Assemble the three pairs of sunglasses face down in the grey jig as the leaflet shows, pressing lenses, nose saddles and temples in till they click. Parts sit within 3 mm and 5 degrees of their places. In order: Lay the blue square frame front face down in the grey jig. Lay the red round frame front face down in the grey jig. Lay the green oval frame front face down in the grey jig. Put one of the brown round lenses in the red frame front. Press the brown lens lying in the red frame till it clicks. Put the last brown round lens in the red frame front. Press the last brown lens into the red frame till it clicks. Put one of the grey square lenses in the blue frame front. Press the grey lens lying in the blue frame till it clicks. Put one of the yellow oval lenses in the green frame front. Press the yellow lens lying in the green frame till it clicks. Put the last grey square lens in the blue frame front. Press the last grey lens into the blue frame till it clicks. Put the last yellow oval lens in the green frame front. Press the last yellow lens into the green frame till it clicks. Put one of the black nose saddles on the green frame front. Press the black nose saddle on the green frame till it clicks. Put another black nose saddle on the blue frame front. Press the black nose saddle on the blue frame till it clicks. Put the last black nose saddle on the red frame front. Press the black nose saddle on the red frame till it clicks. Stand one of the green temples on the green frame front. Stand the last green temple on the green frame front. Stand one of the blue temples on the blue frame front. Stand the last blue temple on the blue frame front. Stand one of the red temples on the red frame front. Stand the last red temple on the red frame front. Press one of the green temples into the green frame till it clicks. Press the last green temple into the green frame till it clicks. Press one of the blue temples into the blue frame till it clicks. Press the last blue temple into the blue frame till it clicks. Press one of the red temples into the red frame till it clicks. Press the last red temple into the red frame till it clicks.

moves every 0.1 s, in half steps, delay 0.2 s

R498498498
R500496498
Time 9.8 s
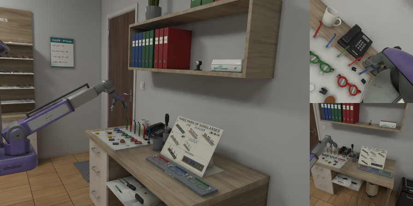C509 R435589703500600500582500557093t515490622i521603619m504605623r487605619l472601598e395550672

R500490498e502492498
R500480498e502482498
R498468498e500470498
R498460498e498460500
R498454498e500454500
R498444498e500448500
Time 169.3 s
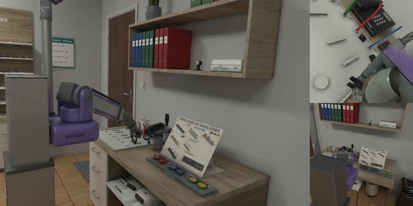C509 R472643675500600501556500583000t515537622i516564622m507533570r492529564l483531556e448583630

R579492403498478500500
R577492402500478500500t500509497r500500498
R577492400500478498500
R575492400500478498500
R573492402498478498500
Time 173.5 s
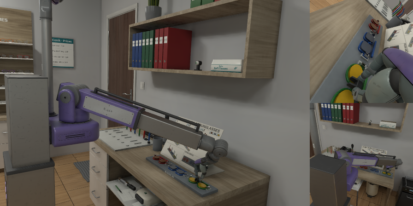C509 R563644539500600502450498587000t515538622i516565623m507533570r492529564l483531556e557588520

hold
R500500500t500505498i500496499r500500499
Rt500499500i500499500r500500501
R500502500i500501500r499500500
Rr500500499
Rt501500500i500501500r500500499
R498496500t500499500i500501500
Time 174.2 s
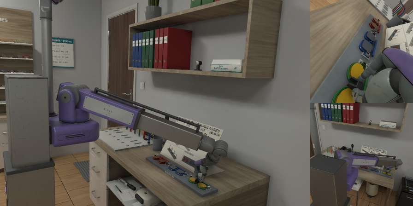C509 R563645539500600502450498587000t515536622i516566623m507533570r492529564l483530556e557588520

R498484502t500495499i500505500m500500501r500500501l500500501
R498474502t500489500i500509500m500502505r500501505l500500505
R495474507i499506500m500501510r500501505l500499507
R492484513i499502500m499502512l500501507
R485492524i500498500r499502507l500501505
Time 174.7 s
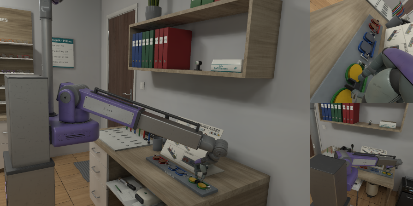C509 R563642539500600502450498587010t515528622i516572623m507534573r492529568l483530559e557585520

R482498531m500502504r499501507
R483506525t500499500m500501503r499501506l500501502
R489512514m500501503l500502506
R497520506
R500522502m500501502l500501504
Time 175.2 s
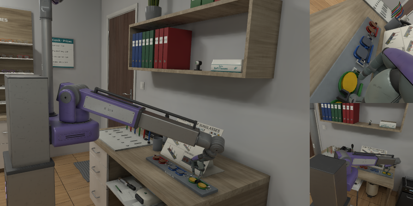C509 R560642544500600502450499587014t515524622i515571623m506536584r491531577l482531566e553586525

R500520500
hold
hold
R498512502
R498490502t500498502
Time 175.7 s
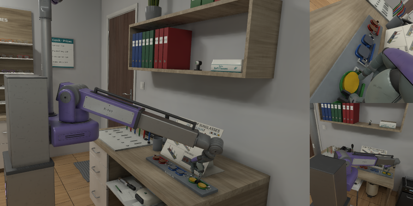C509 R560643545501600501450500587014t515525621i515571623m506537587r491531578l482532570e553587526

R500470502
R500468500
R498480500
R498494500t500501499
hold
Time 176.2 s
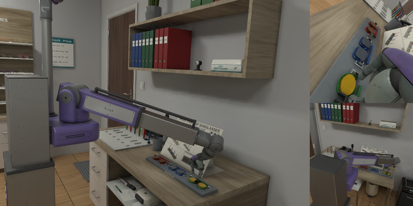C509 R560639545500600501450499587016t515523623i515571623m506537587r491531578l482532570e553583525

hold
R501500494496506501500t500502500i500498500
R504500489489516502500t501510498i501489499m500499498r500500498l500500499
R509498483481524505500t500501500i499499500m500499500r500500499l500500501
R512498480476530508500t500499500i499501500
R512498478474534507500m500500501
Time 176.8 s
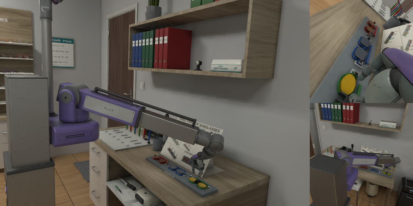C509 R561639543499600497456502590006t515529621i516565623m506536586r491531578l482532569e553582525

R513498476476536508500
R513496476477536506500
R515496476477536504500
R514496478477538504500
R514496480477538502500
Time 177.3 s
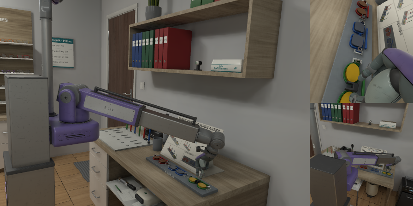C509 R564639537489597479482519597011t515526621i515568623m506536587r491531578l482532570e554580525

R514496478479538502500
R514496478480538500500
R514496478480538500500
R514496480480538498500
R516496481482538499500
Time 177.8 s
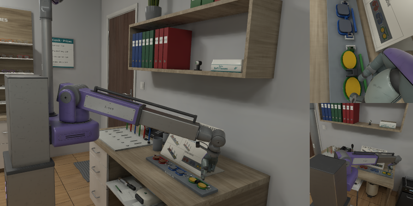C509 R567638531477592467513536592011t515526621i515568623m506536587r491531578l482532570e554577525

R516496481482538497500
R516496481484536497500
R515496482485536495500
R515496482487536494500
R515496482487536494500
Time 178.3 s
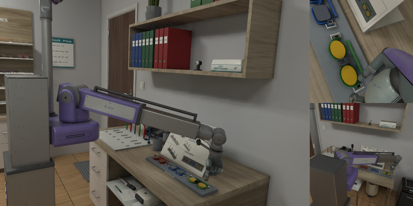C509 R571638526467587463541548578011t515526621i515568623m506536587r491531578l482532570e555576525

R515496482487534494500
R515496482487534494500
R515498484489534492500
R517498485489534492500
R517498485490534490500
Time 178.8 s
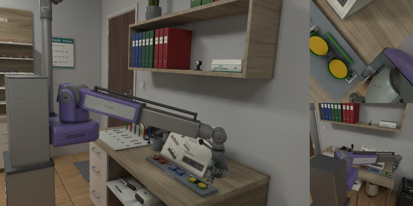C509 R575637522460585465564553556011t515526621i515568623m506536587r491531578l482532570e555575525

R517498483490534490500
R515498482490534488500
R517498483492534488500
R519498483492536486500
R519500483492536486500
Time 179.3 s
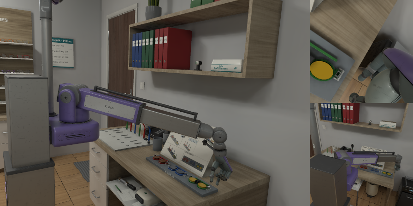C509 R579637518458586470581550531011t515526621i515568623m506536587r491531578l482532570e555575525

R519500483493536484500
R521500484493536482500
R522500482493538480500
R522500482495538481500
R524500482496538479500
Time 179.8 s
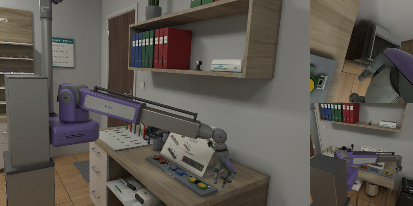C509 R584638514461589478591540501011t515526621i515568623m506536587r491531578l482532570e555576525

R524500482496538479500
R523500484498538477500
R523500484500536476500
R525500484500534476500
R525498484501534474500
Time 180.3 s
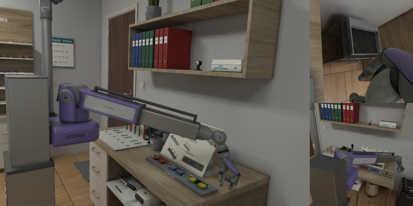C509 R591638510471595488592524470011t515526621i515568623m506536587r491531578l482532570e554578525

R525498486501534472500
R525498486503534472500
R527496487505532470500
R525496488505530470500
R520496491504524476500
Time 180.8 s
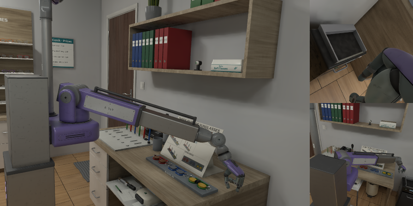C509 R598638507490599495583505444011t515526621i515568623m506536587r491531578l482532570e554581525

R513498494503518482500
R507498497502510490500
hold
hold
hold
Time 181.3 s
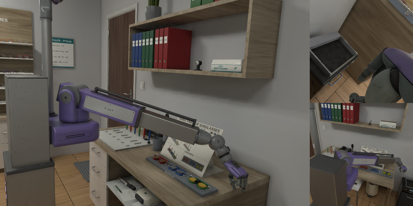C509 R603638505506600499573495432011t515526621i515568623m506536587r491531578l482532570e553583525

hold
hold
hold
R500498500
hold
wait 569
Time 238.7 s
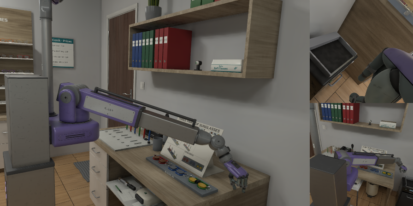C509 R603638505506600499573495432011t515526621i515568623m506536587r491531578l482532570e553583525

hold
hold
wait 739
R484488521500498500500
R469476545500496500500
R450462572500492500500
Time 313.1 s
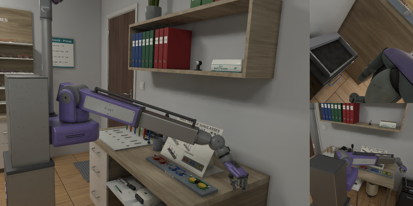C509 R603638505506600499573495432011t515526621i515568623m506536587r491531578l482532570e552583526

R441456587500490500500
R435450598500490500500
R435450598500490500500
R435450600500490502500
R433452598502490502500
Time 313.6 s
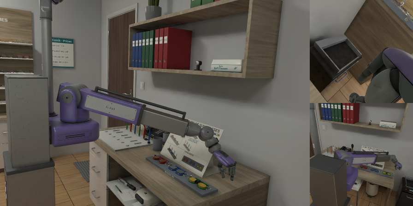C509 R590629524506600499578495437011t515526621i515568623m506536587r491531578l482532570e537574543

R435450600502490502500
R435450600502488500500
R435452600500488500500
R435454600500488502500
R435460602502488502500
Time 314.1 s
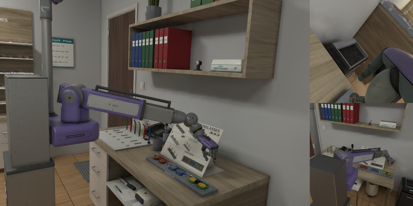C509 R575617548506600499583495444011t515526621i515568623m506536587r491531578l482532570e520563561

R434468606502486502500
R435476608502486502500
R437482610502484502500
R437490610502482502500
R439498611502482502500
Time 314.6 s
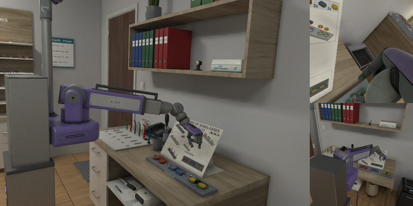C509 R559609574505600500588495453011t515526621i515568623m506536587r491531578l482532570e505557579

R439502613502482502500
R439504613502480502500
R439504613502480502500
R439504613502480502500
R441504613500480502500
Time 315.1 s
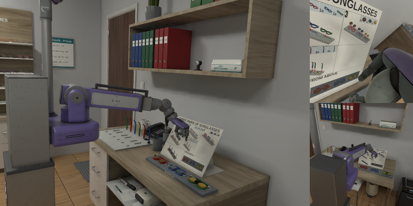C509 R544609601504600500594496467011t515526621i515568623m506536587r491531578l482532570e491557597

R441506613500480502500
R441506613502480500500
R439504613502480500500
R439504613502480502500
R441504613502482502500
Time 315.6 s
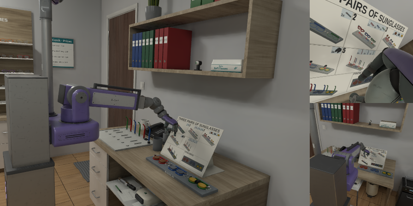C509 R529611628504600500598496483011t515526621i515568623m506536587r491531578l482532570e479558615

R441504613502482502500
R441504613502480502500
R441504611502480502500
R441504613502480502500
R439504613502480502500
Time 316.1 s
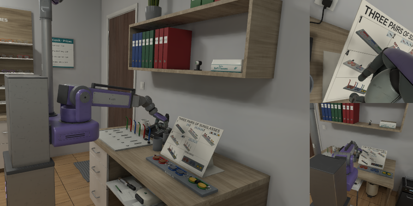C509 R514612655503600500600497499011t515526621i515568623m506536587r491531578l482532570e469559634

R441506611502480502500
R443514610500478500500
R448528608500476500500
R456552598500472502500
R468574584502468502500
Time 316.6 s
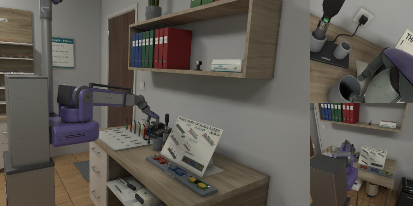C509 R500614682502600500599498515011t515526621i515568623m506536587r491531578l482532570e459562655

R485596560502466502500
R499608540502466502500
R506598521502472502500
R508572510502480500500
R508538503
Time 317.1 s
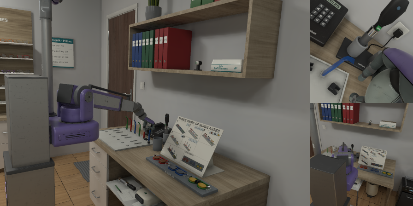C509 R495635699501600500591500541011t515526621i515568623m506536587r491531578l482532570e460580663

R504514499500496500500
hold
hold
hold
hold
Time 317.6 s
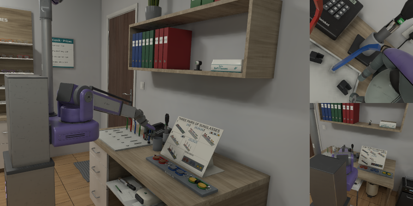C509 R496643700500600500589500547011t515526621i515568623m506536587r491531578l482532570e462585663

hold
hold
R501496496
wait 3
R496514509
R492530521502498500500
R494540521
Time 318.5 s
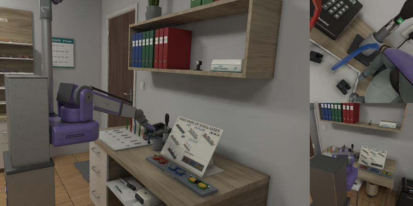C509 R496643700500600500589500546011t515526621i515568623m506536587r491531578l482532570e462585663

R496536513
R499522504
hold
R500500498
hold
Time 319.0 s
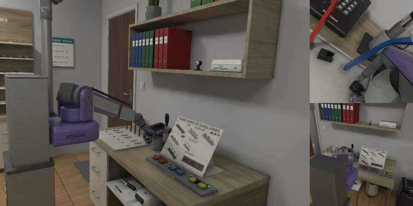C509 R495650704500600500588500547011t515526621i515568623m506536587r491531578l482532570e461592666

hold
Rt500503501i501495500
Rt500504500i501494499
Rt500505500
Rt500505500
Ri500502500
Rt500504500
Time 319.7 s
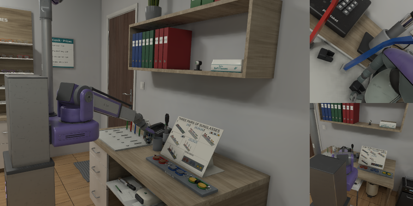C509 R495651704500600500588500547004t515531622i516563622m506536587r491531578l482532570e461592666

Rt500505500i500502501
Rt500505500i499502501
Rt500499500i499500500
Rt500498500i500496500
Ri500499500
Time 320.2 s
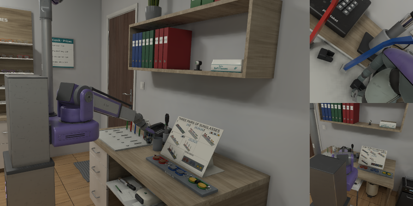C509 R495651704500600500588500547000t515536622i515567623m506536587r491531578l482532570e461592666

Rt500506498i500497499m500500499l501500500
Rt501512497i501493499m500499496r500499496l501499497
Rt501511497i501492499m500498496l502499496
Rt501508497m500498496r500499496l502499496
Rt501508497i501490498m500498496r500499496l502500496
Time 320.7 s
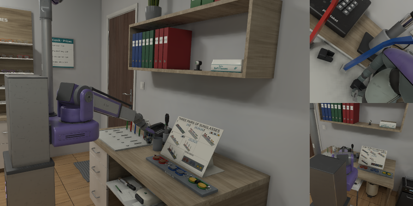C509 R495651704500600500588500547000t515537622i515565623m506535584r491531577l482531568e461592666

Rm500498496r500499496l501499496
Rm500499496r500499496l501499496
Ri501492498m500499496r500499496l500499496
R501494496m500499496r500499496
R501472494m500499496r500499496
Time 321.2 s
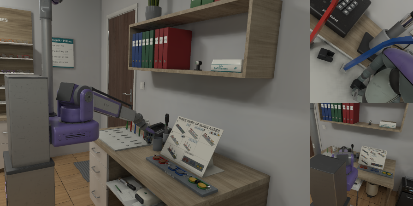C509 R495651704500600500588500547000t515537622i515564622m506533579r491529571l484530561e461592666

R500446488500502500500m500499496r500500496l501501499
R499418471500506500500m500499496r500500496l501501499
R499400451500510500500
R499392437500514500500m500500497r500500496l500501499
R502392431500516500500
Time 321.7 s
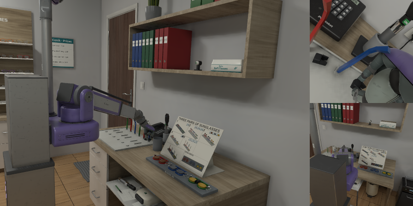C509 R495639700500600500589500545000t515537622i516564622m507531573r492529567l484531558e460580662

R509404420500520500500
R517418408500524500500
R526444391500530500500
R533472384500534500500
R540500381500538500500
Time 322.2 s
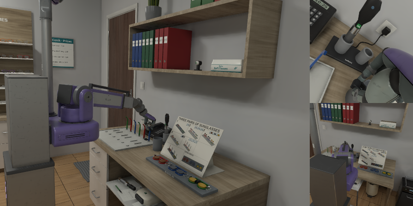C509 R497617682500600501595499530000t515537622i516564622m507532571r492528565l483531556e459561646

R544520380498540500500
R546530382498540500500
R548534383498540500500
R548534383500540500500
R548534383500540498500
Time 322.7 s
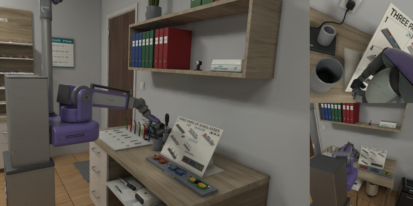C509 R507619654500600502600500499000t515537622i516564622m507532571r492528565l483531556e464564628

R546536382498540498500
R546536384498540500500
R546536384498540500500
R548534383498540500500
R548536383498540498500
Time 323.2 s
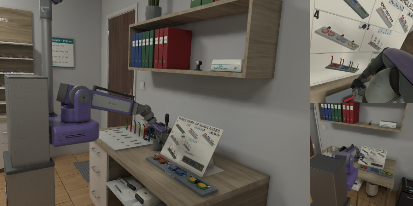C509 R518627626501600502594500467000t515537622i516564622m507532571r492528565l483531556e473571613

R548536383498540498500
R548536383498540498500
R548534385498540500500
R545534386498540500500
R542534392498538500500
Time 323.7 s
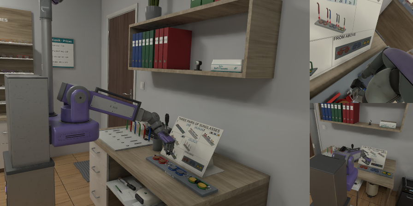C509 R529635598502600502579499438000t515537622i516564622m507532571r492528565l483531556e485578598

R534528413498530498500
R526518438498522498500
R514510466
hold
hold
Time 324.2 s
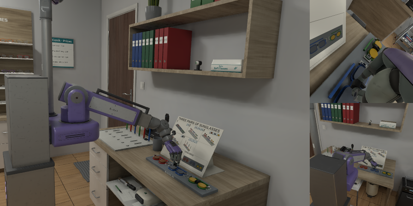C509 R538642577503600501561499421000t515537622i516564622m507532571r492528565l483531556e495583588

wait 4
R498500500
hold
hold
hold
R500510500
R498518500500502502500
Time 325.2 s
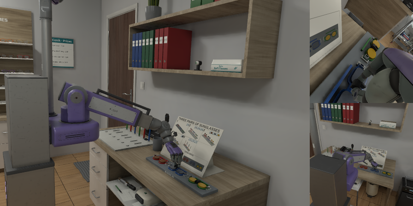C509 R538642577503600500560498420000t515537622i516564622m507532571r492528565l483531556e495584588

R498516500
R500506500
hold
Rt502509497m500501499
hold
Rt501505499i500496500r500500499
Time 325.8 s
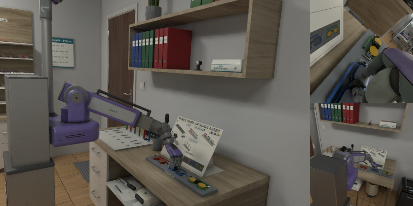C509 R538645577502600500560499420000t515537622i516564622m507532571r492528565l483531556e496586588

R498500500t499500500i500499500m500499501r500500501l501500500
R500502500i500500499r499500500l500500499
R500502498t500499500i500500499r500500499l499500500
Rt500499500i500501500r500500499l500500501
Rt500498500i500501500l500500501
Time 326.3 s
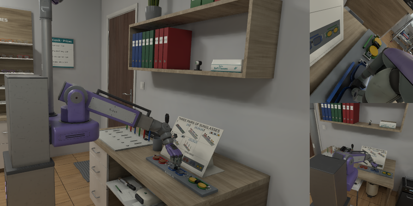C509 R538645577502600500560499420000t514536622i515565623m507532571r491528565l483531555e496586588

R500492500t500494500i500505500m500500501r500500501
R500480500t501488500i500508500m500501503r500501505l500499505
R501474496t501489500m500502509r500501505l500500509
R505478493t500494500l500501510
R513488486i500501500m500501504r500501503l500501506
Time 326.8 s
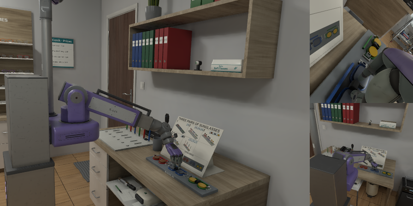C509 R538643577502600500560499420010t515527622i515572623m507532573r492529568l483531559e496584588

R523496476i500499500m500501505r500501503l500501504
R525502474i500498500m500501505r500501503
R518510481i500498500r499501503l500501502
R508516491500500498500i499498500m499501503r499501503l500501502
R501522496m499501502l500501502
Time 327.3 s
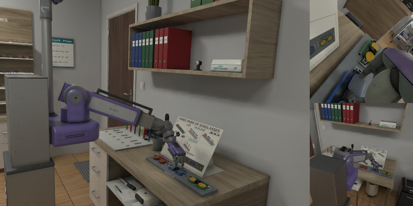C509 R542642573502600500560499420015t515524622i515573623m507534583r492531575l482532567e500583585

R498522498i500499500m500501502r500500502
R500522498t500501500m500502502l500500501
Rl500500501
R502518498l500500502
R500504498t500500502
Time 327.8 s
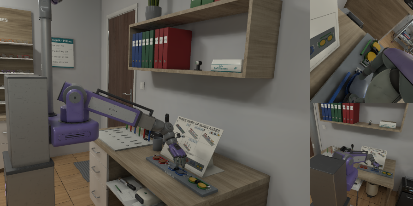C509 R542643572503600502560500420014t515524621i515571623m506536587r491531578l482533569e500585584

R500480498
R500468498
R500472498
hold
hold
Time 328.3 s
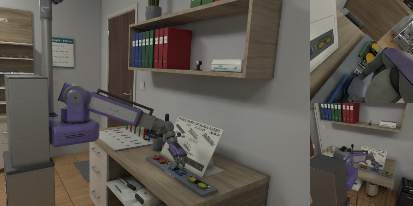C509 R543640572503600501560499420015t515524622i515571623m506537587r491531579l482532570e499581584

R500500500
hold
Rt500496500i500505500m500502503
Rt500486501i501516499m499512518
Rt500475501i503525498m498533532
Rt500472499i507526496m499553530
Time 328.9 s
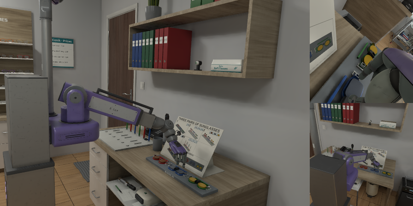C509 R543639572503600500560498420025t515519623i516577623m505540593r491531579l482532570e500581584

Rt500480498m501550516
Ri505508498m501536504
hold
hold
R486500520500494500500
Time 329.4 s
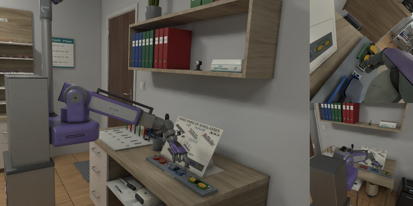C509 R543639572503600500560498420093t515491622i523603619m506603623r491531579l482532570e500581584

R469500545500486500500
R450500574500476500500
R438500592500472502500
R432502603500468502500
R430502607502468502500
